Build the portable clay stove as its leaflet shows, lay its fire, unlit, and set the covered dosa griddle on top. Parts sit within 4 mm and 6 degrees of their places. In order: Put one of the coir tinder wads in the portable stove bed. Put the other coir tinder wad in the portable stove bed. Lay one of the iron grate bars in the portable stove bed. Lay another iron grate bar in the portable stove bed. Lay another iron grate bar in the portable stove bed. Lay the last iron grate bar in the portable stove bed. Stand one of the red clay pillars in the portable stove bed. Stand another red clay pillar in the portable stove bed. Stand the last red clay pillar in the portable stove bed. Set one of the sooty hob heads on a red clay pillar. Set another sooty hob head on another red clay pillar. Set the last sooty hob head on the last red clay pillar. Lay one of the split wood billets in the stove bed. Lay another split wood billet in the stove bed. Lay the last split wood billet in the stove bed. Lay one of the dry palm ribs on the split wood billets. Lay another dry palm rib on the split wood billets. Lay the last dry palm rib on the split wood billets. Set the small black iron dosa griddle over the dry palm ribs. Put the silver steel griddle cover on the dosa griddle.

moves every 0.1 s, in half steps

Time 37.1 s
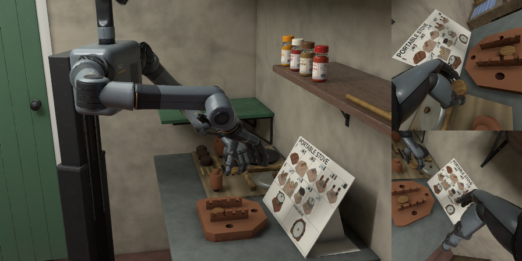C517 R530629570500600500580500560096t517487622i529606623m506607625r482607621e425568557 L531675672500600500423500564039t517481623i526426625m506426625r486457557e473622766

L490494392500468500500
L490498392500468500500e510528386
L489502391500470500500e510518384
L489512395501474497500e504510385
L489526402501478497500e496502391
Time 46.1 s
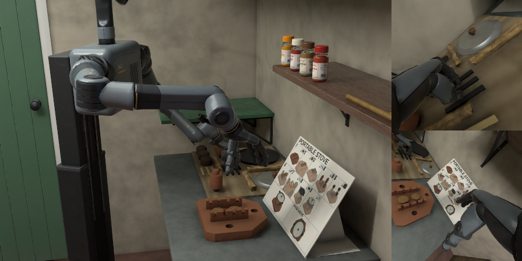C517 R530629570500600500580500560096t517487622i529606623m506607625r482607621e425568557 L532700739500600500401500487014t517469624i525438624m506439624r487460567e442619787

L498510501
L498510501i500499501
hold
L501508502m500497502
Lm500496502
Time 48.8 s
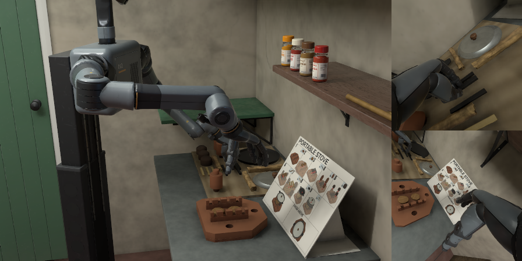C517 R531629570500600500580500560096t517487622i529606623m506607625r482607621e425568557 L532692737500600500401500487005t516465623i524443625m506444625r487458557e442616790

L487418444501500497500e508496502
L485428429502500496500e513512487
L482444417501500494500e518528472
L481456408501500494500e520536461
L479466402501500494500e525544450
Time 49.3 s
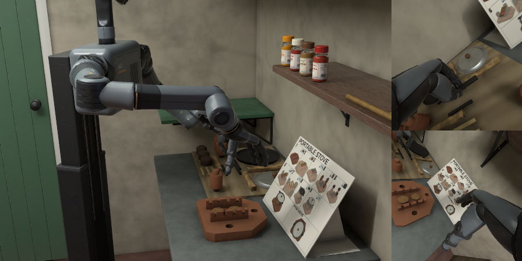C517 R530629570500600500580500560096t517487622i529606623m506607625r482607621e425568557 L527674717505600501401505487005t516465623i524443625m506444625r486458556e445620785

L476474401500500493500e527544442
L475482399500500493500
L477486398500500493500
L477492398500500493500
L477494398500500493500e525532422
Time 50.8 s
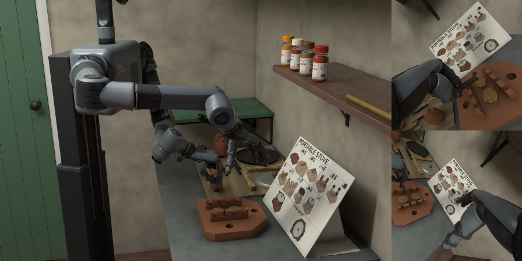C517 R530629570500600500580500560096t517487622i529606623m506607625r482607621e425568557 L510671635526597504404526487005t516465623i524443625m506444625r486458556e459636718

L483536437e528474444
L492542458499500498500e529476460
L496544479e521482477
L497538492e517488489
L499526498e511492495
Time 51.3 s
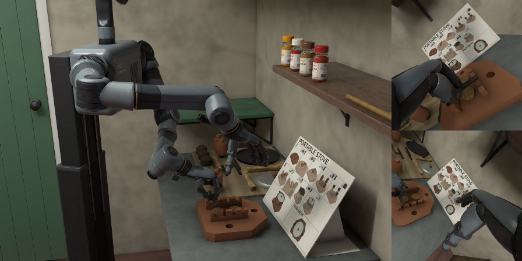C517 R531629570500600500580500560096t517487622i529606623m506607625r482607621e425568557 L507682624528596505405528487005t516465623i524443625m506444625r486458556e465630708

L500516500e507496500
Li499510496m500507497r500499500
hold
hold
hold
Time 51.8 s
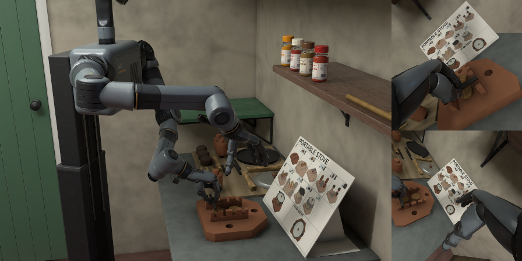C517 R530629570500600500580500560096t517487622i529606623m506607625r482607621e425568557 L507684624527596504405528487005t516465623i524444625m506443625r486457556e466630708

hold
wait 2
L498502501
L499506503
L501508502501500497500e508494497
L500508500e513492494
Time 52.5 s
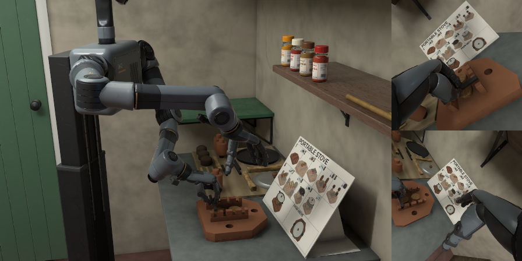C517 R530629570500600500580500560096t517487622i529606623m506607625r482607621e425568557 L507686624529596504405529487005t516465623i524444625m506443625r486457556e466629708

L500506500e511494495
L497504499e509496499
L496502500e509494499
L493502500e508494497
L496500500499500503500e511494498
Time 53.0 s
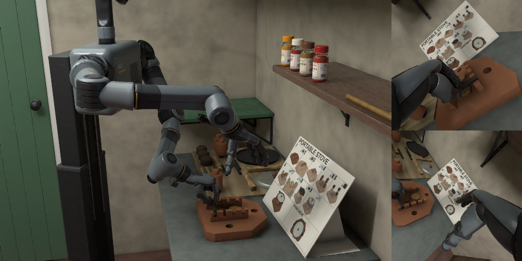C517 R531629570500600500580500560096t517487622i529606623m506607625r482607621e425568557 L507687624529596505405529487005t516464623i524443625m506443625r486457556e469628707

L497502499499500510500e518492502
L502504499498500518500e525488505
L504506500496500524500
L504508500497500525500
L504508502496500524500
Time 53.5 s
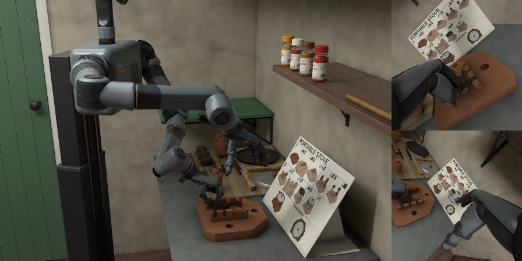C517 R531629570500600500580500560096t517487622i529606623m506607625r482607621e425568557 L507689624511599502402511486005t516464623i524443625m506443625r486457556e473626708

L503508501496500519500
L503508501499500513500
L503508501499500510500
hold
L501502502
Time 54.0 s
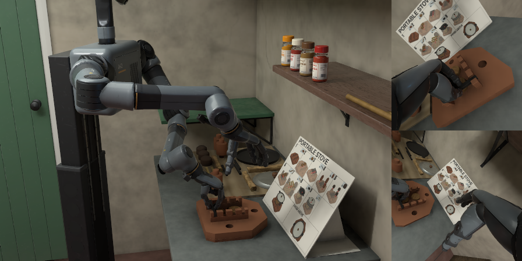C517 R531629570500600500580500560096t517487622i529606623m506607625r482607621e425568557 L508691624501600501401501486005t516464623i524443625m506443625r486457556e474626709

Lt503485495
hold
hold
L500500500t501492498i500505498m500504498
Lt499500500i500499500m500500501
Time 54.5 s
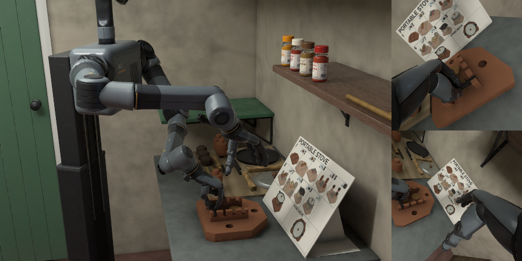C517 R530629570500600500580500560096t517487622i529606623m506607625r482607621e425568557 L508691624501600501401501486006t516465624i524443625m506443625r486457556e474626709

Lt500501500m500499500
Lt500501500i500498500m500498500
Lt500501500i500498500m500498500
Lt500502500i500497500m500497500
Lt500503500
Lt500502500i500497500m500497500r500501502
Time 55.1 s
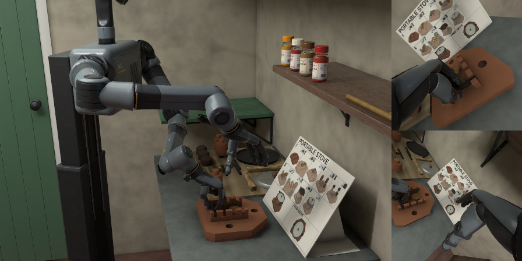C517 R530629570500600500580500560096t517487622i529606623m506607625r482607621e425568557 L508691624501600501401501486013t516468624i525439625m506439626r486457556e474626709

Lt501500500m500498499r500501505
Li500499500m500499499r500501505
Lr500501505
Lr500501505
Lr500501504
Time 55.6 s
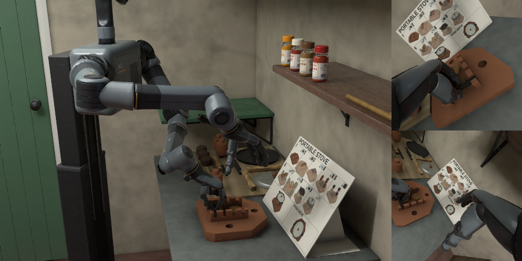C517 R530629570500600500580500560096t517487622i529606623m506607625r482607621e425568557 L508691624501600501401501486015t517468624i525437625m506437625r487459563e474626709

Lr500501503
L500488500
L501468502
L505448516e522496524
L511432538m500501500e530496547
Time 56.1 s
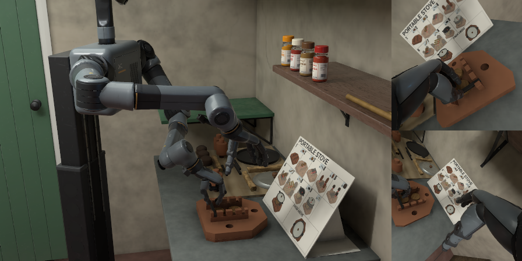C517 R530629570500600500580500560096t517487622i529606623m506607625r482607621e425568557 L508686625501600501401501486015t517468624i525437625m506437625r487460566e476626712

L519436566
L527454590
L531474604
L532486608e511496605
L531494606e508488604
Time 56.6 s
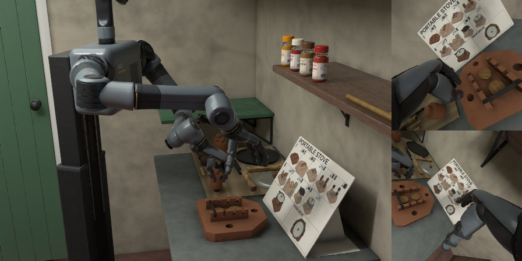C517 R530629570500600500580500560096t517487622i529606623m506607625r482607621e425568557 L515673649501600500401501486014t517468624i525437625m506438625r487460566e481626736

L531500606500500500500e500484603
L531502606e493480603
L530500609e488474599
L532500608e484468596
L531500606e481460591
